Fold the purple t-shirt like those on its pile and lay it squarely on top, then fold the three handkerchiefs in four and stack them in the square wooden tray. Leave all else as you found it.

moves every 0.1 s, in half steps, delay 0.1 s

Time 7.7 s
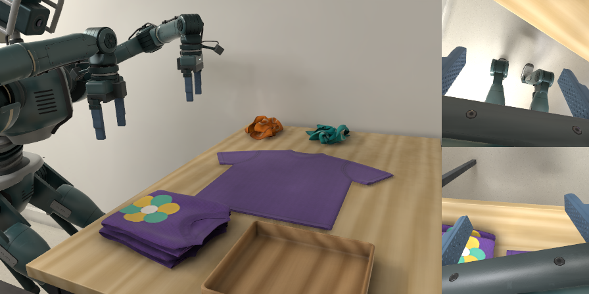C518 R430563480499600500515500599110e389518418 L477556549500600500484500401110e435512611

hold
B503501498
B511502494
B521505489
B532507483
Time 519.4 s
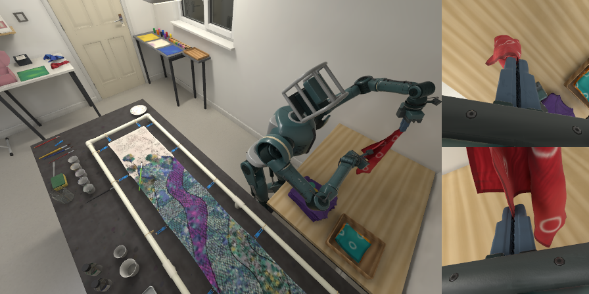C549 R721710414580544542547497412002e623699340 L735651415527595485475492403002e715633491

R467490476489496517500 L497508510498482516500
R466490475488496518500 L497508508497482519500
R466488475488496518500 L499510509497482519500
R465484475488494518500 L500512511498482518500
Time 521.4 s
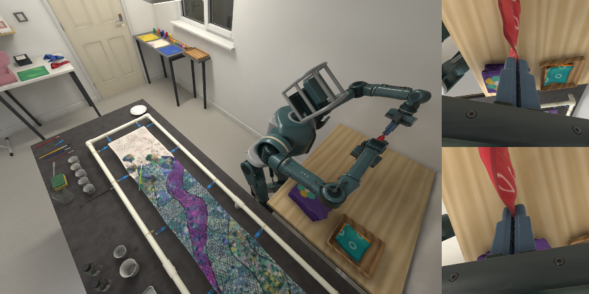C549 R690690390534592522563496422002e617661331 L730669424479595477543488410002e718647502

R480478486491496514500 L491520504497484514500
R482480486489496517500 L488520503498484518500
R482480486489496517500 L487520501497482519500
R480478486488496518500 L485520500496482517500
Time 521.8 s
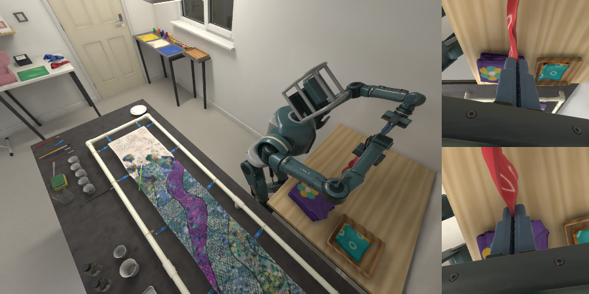C549 R686685387522596516566497425002e618655333 L728673425471592472555492417002e718651505

R480478488488496518500 L483520496496482517500
R480478488487494516500 L481520497498482518500
R482478488489494517500 L481520495498482518500
R483480489489496517500e504464520 L481518495498484516500
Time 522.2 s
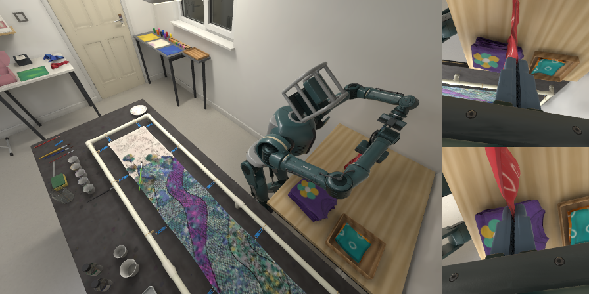C549 R682680384509599508569499427002e620650337 L724678424464587466566498425002e718656509

R489488494e499470513 L488510496497490510500
hold
hold
L500500500500500500500
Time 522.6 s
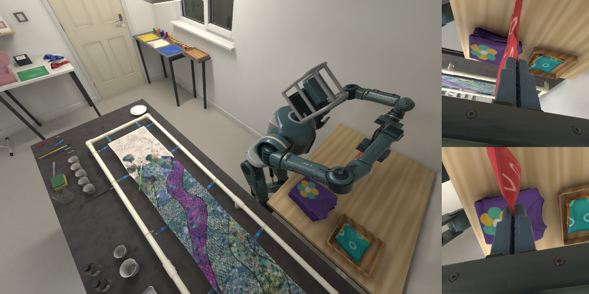C549 R681679383505600505569500428002e620646338 L723679424462585463569500428002e717657510

hold
hold
hold
hold
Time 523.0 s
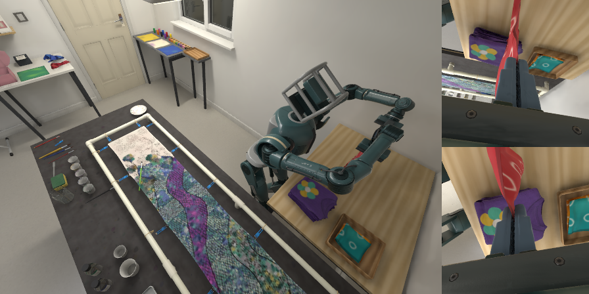C549 R681679383505600505569500428002e619646338 L723679424462585463569500428002e717657510

hold
hold
hold
hold
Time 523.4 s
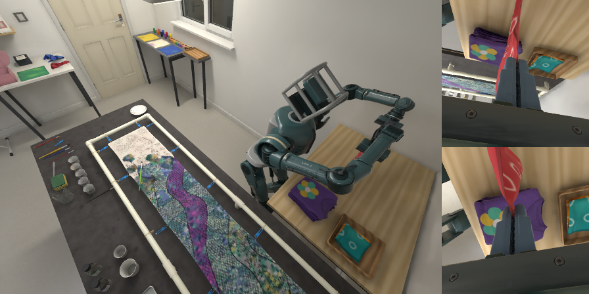C549 R681679383505600505569500428002e619646338 L723679424462585463569500428002e717657510

hold
hold
hold
hold
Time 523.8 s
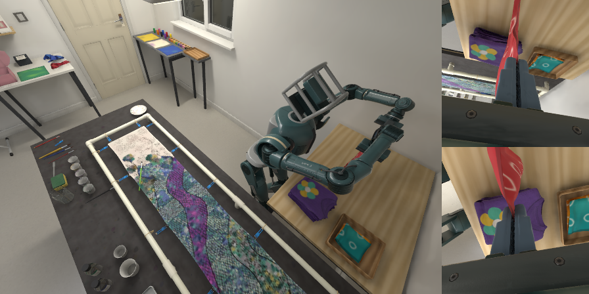C549 R681679383505600505569500428002e619646338 L723679424462585463569500428002e717657510

hold
hold
hold
hold
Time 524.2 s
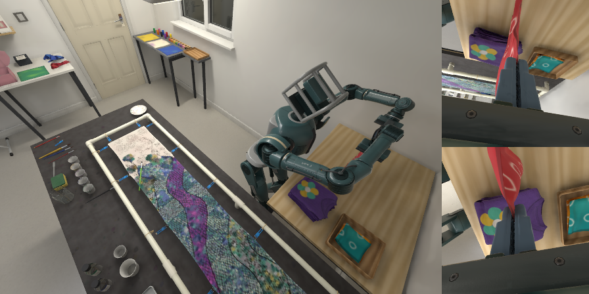C549 R681679383505600505569500428002e619646338 L723679424462585463569500428002e717657510

hold
hold
hold
hold
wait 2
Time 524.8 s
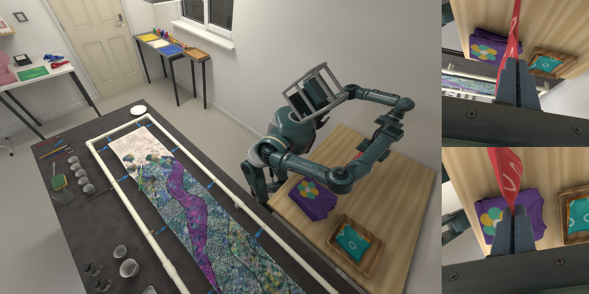C549 R681679383505600505569500428002e619646338 L723679424462585463569500428002e717657510

hold
R492514507 L493510509497500503500
R485528517 L486520518496500506500
R483532517 L486526518494500507500
R487530511 L490526513494500507500
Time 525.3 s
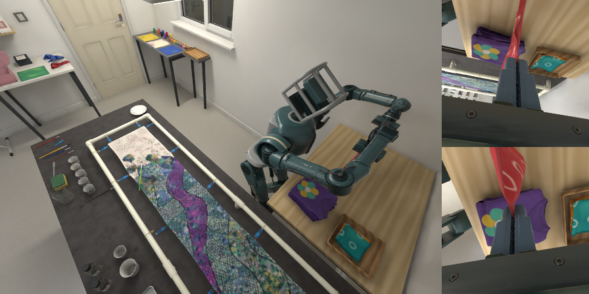C549 R678683386505600505569500428002e619648337 L720683426459582461569500428002e716662514

R493532505 L495526509494500507500
R499532503 L498526505494500507500
R503530497 L504528499492500507500
R508530493 L507530491492500507500
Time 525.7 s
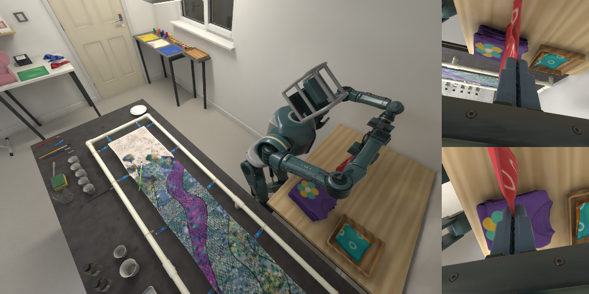C549 R677690386505600505569500428002e619651335 L720688427455578457569500428002e714666517

R514528486 L513528484494500507500
R518526480 L519526482496500506500
R522520474 L523520476497498503500
R526514473 L526514473
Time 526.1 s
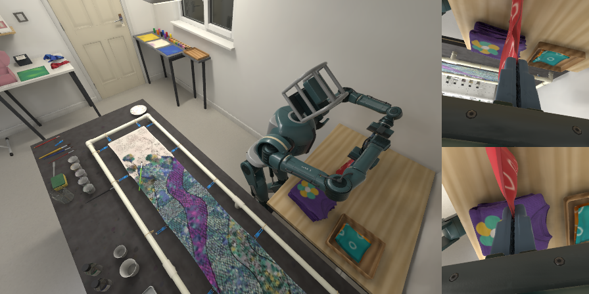C549 R681695382505600505569500428002e620655334 L724694423452574454569500428002e716666515

R531510469 L530510467
R535508463 L535510463e520472458
R538510459 L539510461e519474456
R538512459 L540510461e519480454
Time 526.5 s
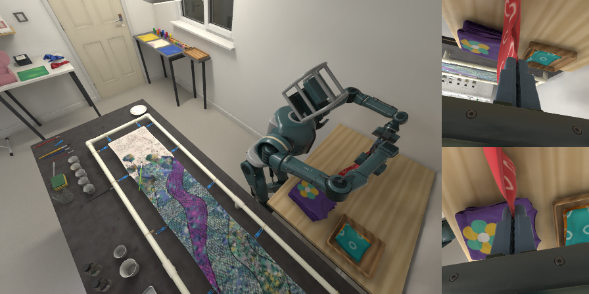C549 R688698375505600505569500428002e621657335 L731696416452574454570500428002e720661507

R538518459 L539518461e522496451
R538522459 L539524461e520500451
R540528459 L538532459
R540534459 L538536459
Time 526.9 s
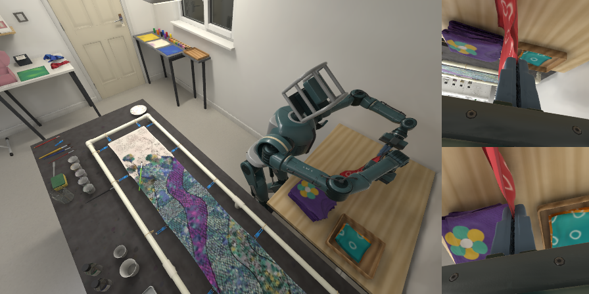C549 R697702366505600505569500428002e624660337 L739701407452574454570500428002e724660496

R540538459 L538538459
R539540461 L539538461
R537540462 L539538461e514520443
R535538463 L537540462
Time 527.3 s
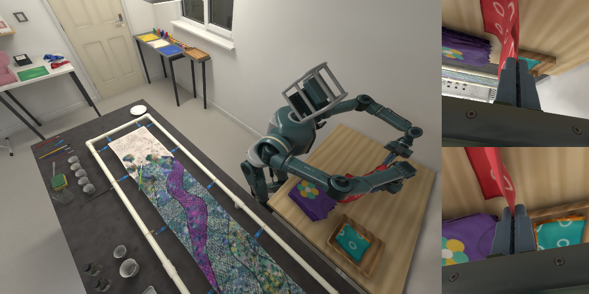C549 R705711358505600505569501428002e629664341 L747709399452574454570500428002e728663484

R535540463 L534540465
R534542465 L534540465e509534441
R534542465 L534542465e505538440
R531540469 L529542469e502538444
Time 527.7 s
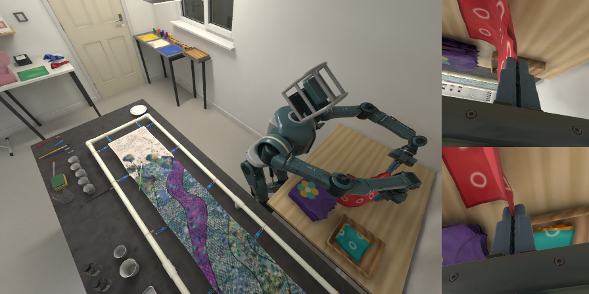C549 R712720350505600506569501428002e634669347 L755718391452574453570500428002e729669471

R518526480 L519526482e499526466
hold
hold
R500500500498500501500
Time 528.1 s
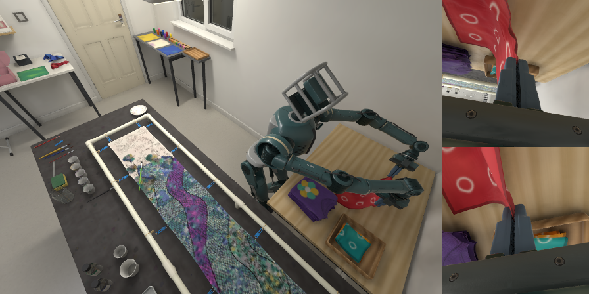C549 R715723348505600505569500428002e637671351 L757721389452574453570500428002e729673466

hold
hold
hold
hold
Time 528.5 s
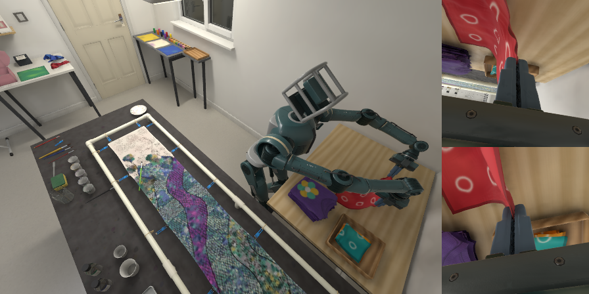C549 R715723348505600504569500428002e637671351 L757721389452574453570500428002e729673466

hold
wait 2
R502516495498500501500 L501514497
R503532492494500502500 L500530494500500496500
R503538492494500502500 L499538492
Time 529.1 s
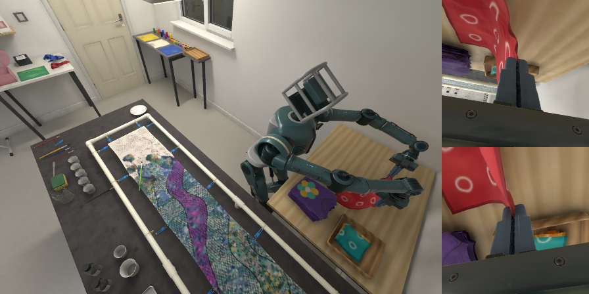C549 R715725347504600503569499428002e638672353 L757723388453575453570499428002e729674466

R500532494494500502500 L500530494500500496500
R498522494493500503500 L498522494500500496500
R497514497492500501500 L494514496500500494500
R494506500489500500500 L492506501496500491500
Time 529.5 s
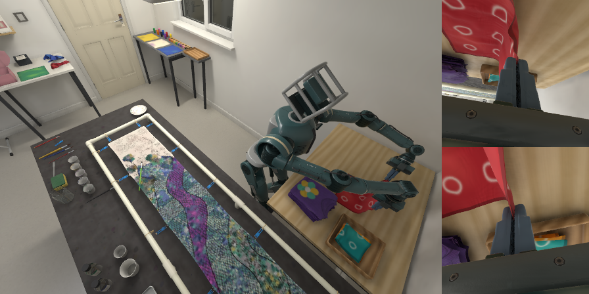C549 R715731346503600498569497428002e638674354 L757729387455576454569497428002e729676466

R489500504487500499500 L489498504495500487500
R480496510485500500500 L481496512495500487500
R474496517485500500500 L474496517495498487500
R472496517484502498500 L473496519492498486500
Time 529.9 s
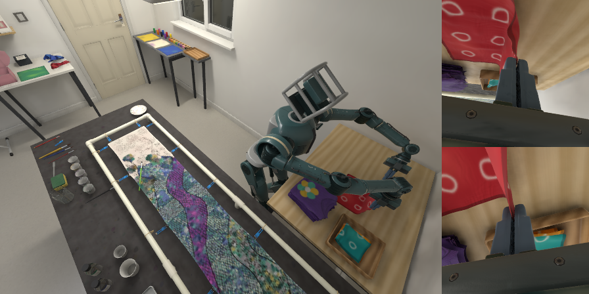C549 R712731347503599488569489429002e634672347 L753729388462579451569489428002e729674477

R471498520484502498500 L471496520492500486500
R473502519485502500500 L471500520492500486500
R473506519483502500500 L469506521494498485500e489488554
R472512522483502500500 L470512522492498484500
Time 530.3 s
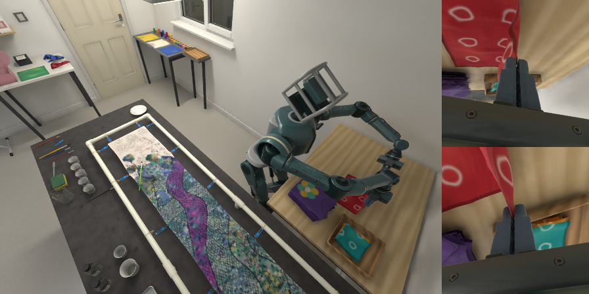C549 R706731351505597476568480429002e631670343 L747729393472579446568477430002e727672489

R470516522482504498500 L469516525492500484500
R472518522482504498500 L470520527492500484500
R474520521483504500500 L471520524492498486500
R475522523483502500500 L473522524493498488500
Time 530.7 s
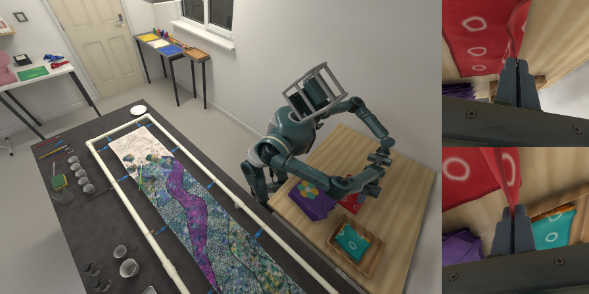C549 R700734355505594465566471431002e631669342 L741732397480579442565466432002e725672498

R475524523485502500500 L473526525496498489500
R475526525487504501500 L473530525496498489500
R477528524487504501500 L475530523496498489500
R478528521487504501500 L476532522496498489500
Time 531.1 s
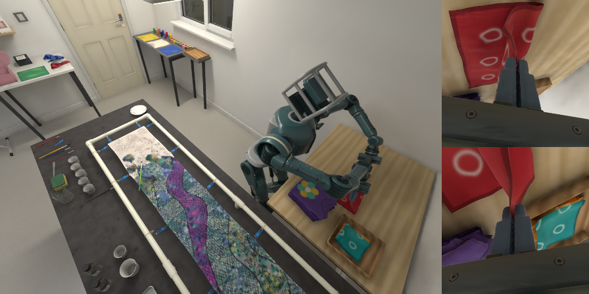C549 R694740361504589454564462433002e633670345 L735738403489578438563457435002e721674508

R479528519489504500500 L478530521494498491500
R483530517493502498500 L481528518495498493500
R485528517 L483528517498500494500
R487528516497500499500 L486528514498500494500
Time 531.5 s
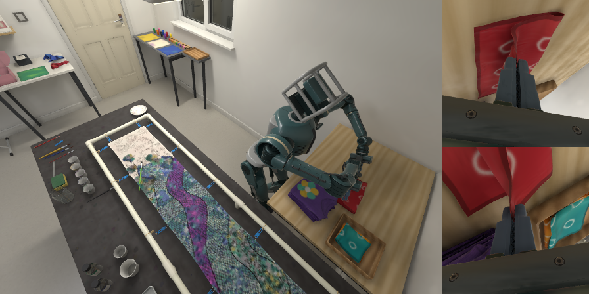C549 R690746365504585447563457435002e635673347 L730745407495576435561451438002e718676512

R488526513 L488524513498498494500
R492516507 L492514507
R496506501
hold
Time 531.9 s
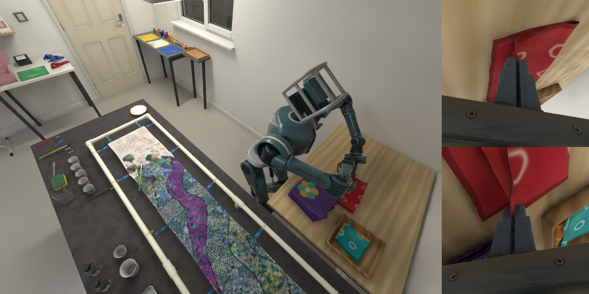C549 R688750367504584447563456435002e635675348 L728749410498575434560448439002e717677514

hold
hold
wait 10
R498504501499500498500 L499506503497504503500
R497510503 L500510504496506506500
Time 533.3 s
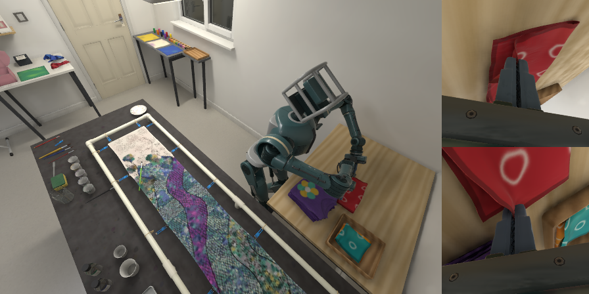C549 R688750367504585447562456435002e635675348 L728749409497575434560448438002e717677513

R497512503 L500512504494506507500
R497510503499498498500 L499510503494506507500
R495510504 L500510504494504507500
R495510504501500497500 L499508503493504505500
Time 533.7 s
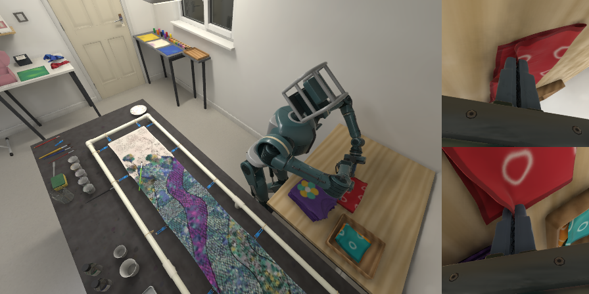C549 R687753367505584446562455436002e635677348 L728751410491572432559449438002e717678514

R497508503 L501506502495504504500
hold
L500500500500500500500
hold
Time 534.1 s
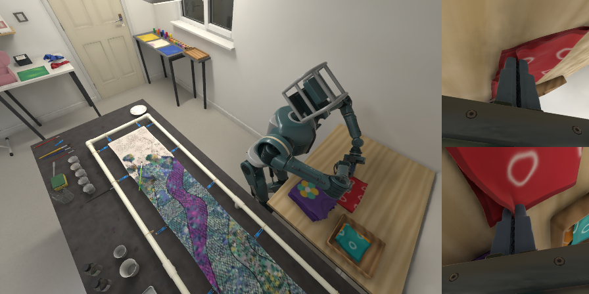C549 R687754368506585447562455435002e635677348 L728752411488570430559449438002e717678514

hold
R502498499500500500510 L500500500500500500510
R502500499500500500507 L500500500500500500507
R500500500
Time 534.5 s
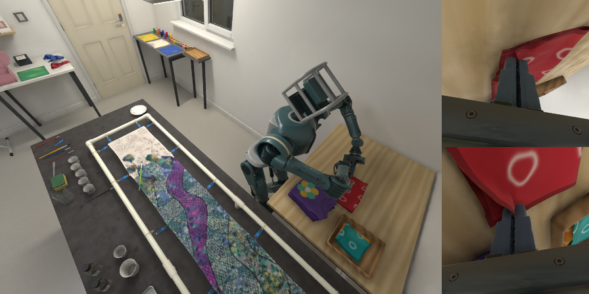C549 R687754368506585447562455435009e635677348 L728752411488570430560449438008e717678514

hold
hold
hold
R499500498500500500508 L500500500500500500508
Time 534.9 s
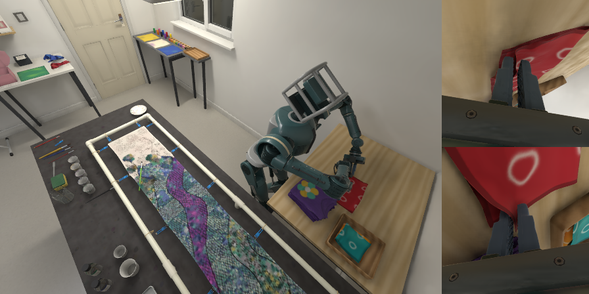C549 R687754368506585447562455435008e635677348 L728752411488570430560449438008e717678514

hold
R500500500
hold
hold
hold
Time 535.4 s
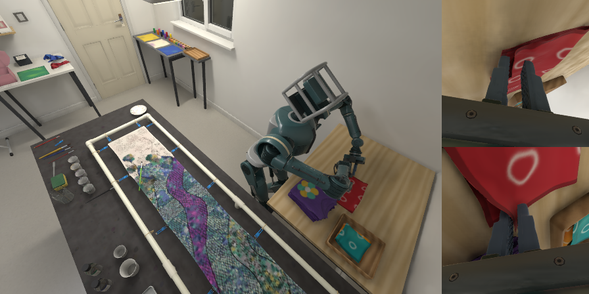C549 R687754368506585447562455436008e635677348 L728752411488570430560449438016e717678514

hold
hold
L500500500502500499500
R499500503504500505500 L499502503511498502500
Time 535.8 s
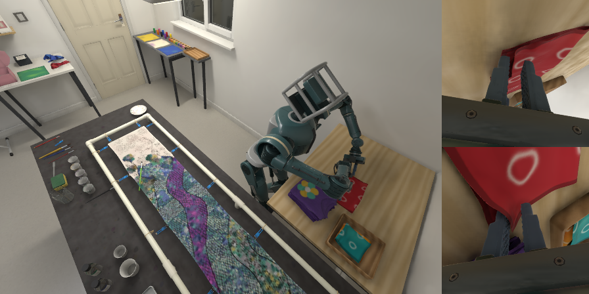C549 R687754368506585447562455435016e635677348 L728752411488571430559449438016e717678514

R496500506510500509500 L498502505520494503500
R491500510513500512500 L496502512527492502500
R491502514513500512500 L497504519527494504500
R489502517511500513500 L495506521527494504500e509488486
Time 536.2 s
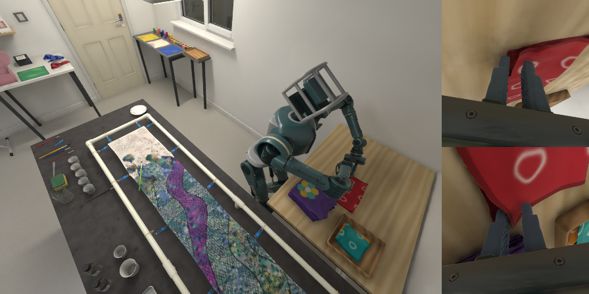C549 R685754370499589454565465432016e634678347 L727753413489581443563462433016e718677512

R488502518513500512503 L495506521527492504503e511486485
R488502518513500512500 L495502521527492502500
R491500514513500510505 L497500520527494502503
R497490514512498504500 L498492518523496499500
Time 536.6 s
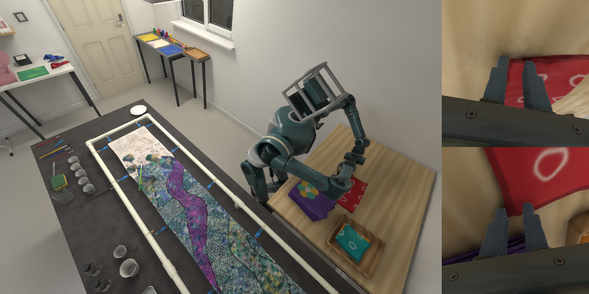C549 R683754374491592462567478430022e634679347 L726753418489591460568477430022e720674508

R498480511514498499504 L500484515517496495504
R500464511513498495500 L499470513515498494500
R503450512513498495504 L501458514515498494504
R505440513515496494500 L501448514514498492500
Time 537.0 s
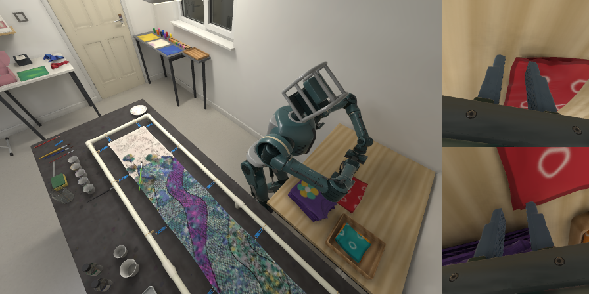C549 R683747376494596472568483429030e631676343 L726747421494596472568483429030e720672508

R505440513513496495500 L501448513514498492500
R503460507507500497500 L501466508509498496500
hold
R502500499
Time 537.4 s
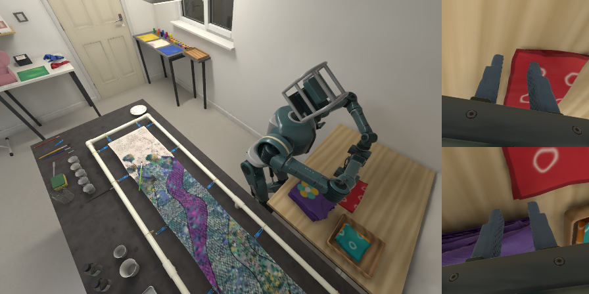C549 R684738378497597478569486429030e630672341 L727740423497597478569486429030e720671508

R502502499500500500500
hold
hold
R498498501501502497500 L501494497503514497500
R498496501505504496500 L501490497504530494503
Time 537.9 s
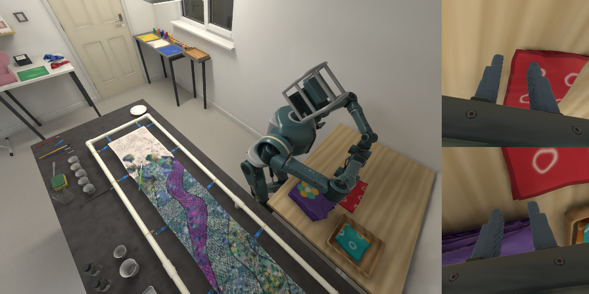C549 R684739378497598478568486428030e629672341 L727740423497598479566486426030e721671508

R500496500505506496500 L503486497503536492500
R501496502505508496500 L503486497503536492500e503488492
R499496503505506496500 L503488497503534492500
R498496501505506496503 L505488496505534491500
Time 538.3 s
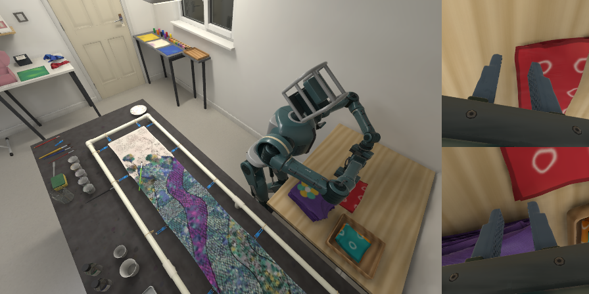C549 R684738378499598482564487425030e628673339 L727737422498598482543485411033e721669506

R500496500505506496500 L505488496505536491500
R501498502505508496500 L504488494503536490503
R501498502503508497500 L502490495503534490500
R501498502503506497500 L503490497505534491500
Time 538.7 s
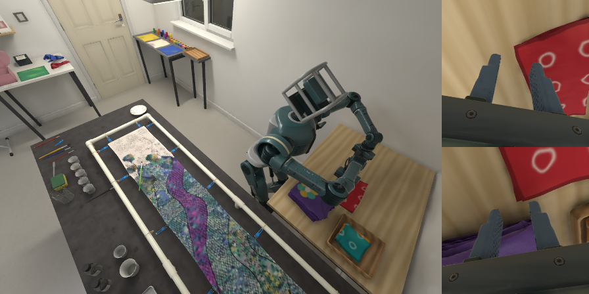C549 R684737378501599485560487421033e627673338 L728735421500599485518485403036e722668504

R501496502505506496500 L505490496505536491500
R501498502505506496500 L504490494503536492500
R501498502505506496500 L505492496503534492500
R501498502505506496500 L507492495503534492500e503488486
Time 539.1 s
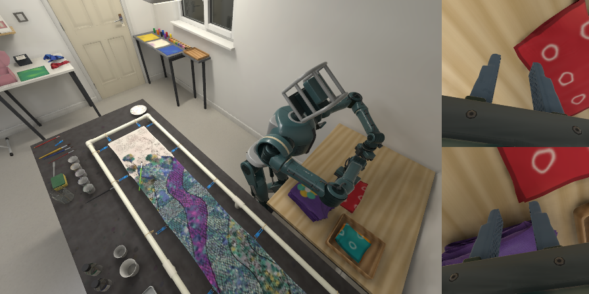C549 R684737379504599488556488418033e625673336 L729732420503599488491488401036e723667501

R501498502505506496500 L506492493503534492500
R501498502505506496500 L504492494503534492503
R501498502503506497500 L505494496505534491500
R503498501503508497500 L507494495505536491500
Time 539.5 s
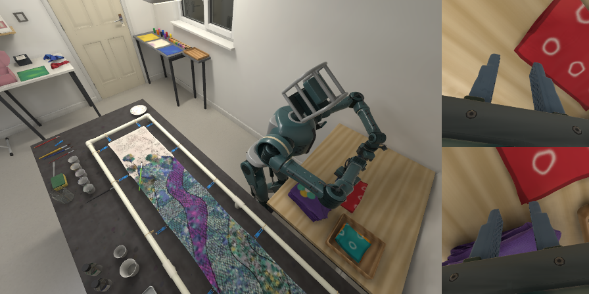C549 R684736379506599491552489415033e624674335 L730731419506599490465492407039e724665499

R503498501504508494500 L506496493503536492500
R503498501504506494503 L506498493503534492500
R501498502505506496500 L506498493503534492500
R501500502505506496500 L506498493503536492500
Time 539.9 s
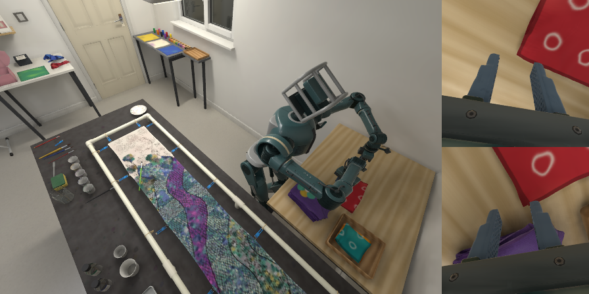C549 R684736380509599494547490412036e623674334 L732730418509599491442498419039e724665498

R501500504505506496500 L504500494502536495503
R503500503505506496500 L503500492499536498500
R503500503505506496500 L505500491497538499500e499496498
R501500502503506497500 L507500491497538499500
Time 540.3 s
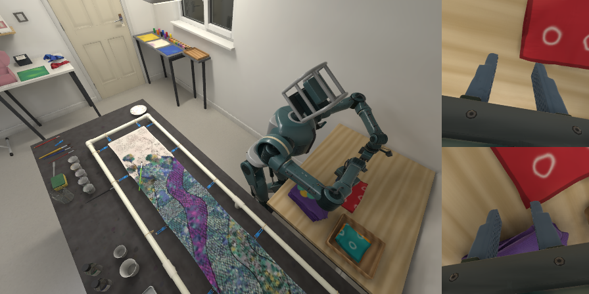C549 R685736380512599497542492410036e621675333 L733730416509599488422499438042e725665497

R501498502503506497500 L506500489498538501500
R503498503505506496500 L504500488498538501500
R503500503505508496500 L503500486498538501503
R503500501505508496500 L505500485497538499500
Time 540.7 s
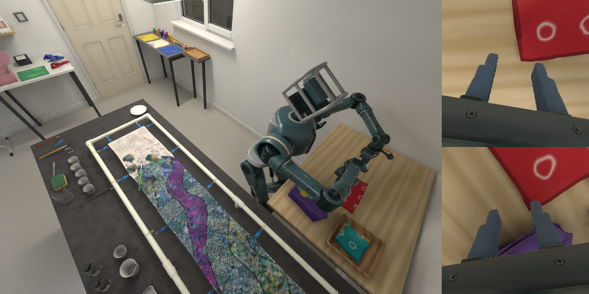C549 R685735381515599499538494408036e620676332 L734730413504599485407498463042e725665496

R503500501505506496500 L505500485497538499500
R503500503505506496503 L505500485499538498500
R504500505505506496500 L504500483500538500500
R503500503505506496500 L502500482498538501500
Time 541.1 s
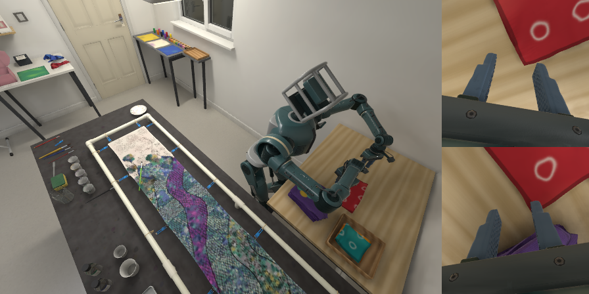C549 R686735381518598502533496406039e619677331 L735730410500599483400499490045e726665494

R503500503503506497500 L502500482498538501500e504496483
R501500504503506497500 L502500482497538499503e503492481
R501500504505506496500 L503500481497538499500
R503500501505508496500 L502500482498538501500
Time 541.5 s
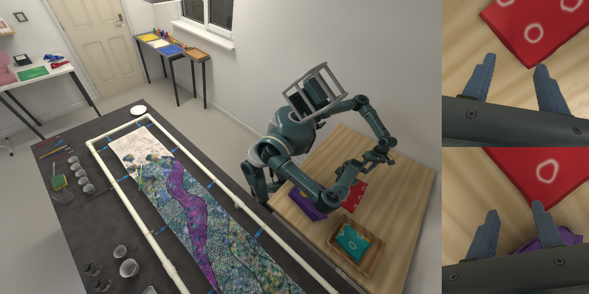C549 R686735382520598504528498404039e618678330 L735730406495598482402499519048e727664490

R505500502504508494500 L500500483498538501500
R503500503504508494503 L500500485497538499500
R503500503503512497500 L500500485497538499500
R506500504500518500500 L500500483500538500500
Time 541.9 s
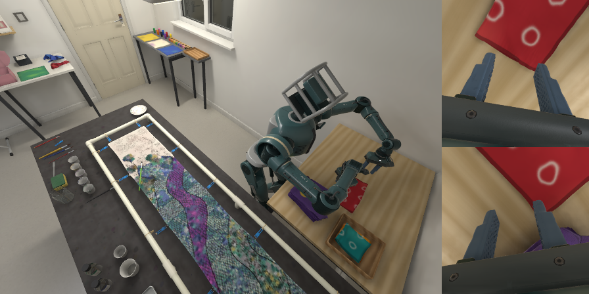C549 R687735382524597505523500403042e618679330 L735730403491598482410499543048e727665487

R509502505500522500500 L500500483500538500503
R510502505500522500500 L500500483497538499500
R510504505500522500500 L498500484498536501500
R512506504499524498503 L497502482499536503500e502498473
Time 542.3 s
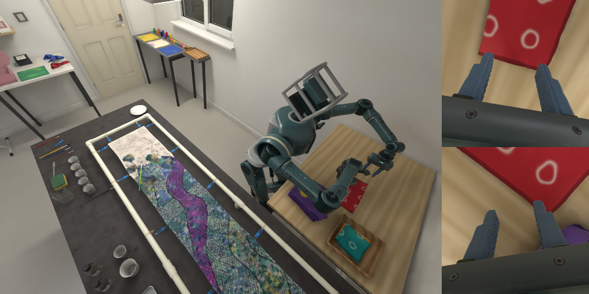C549 R689736384524597501505500400042e620679332 L735730399485598485427500569051e728666481

R515506505499524498500 L495504483501536502500e502494467
R515506505500522500500 L495504483500534500500e502500471
L496502489500522500500
R503500501500504500500
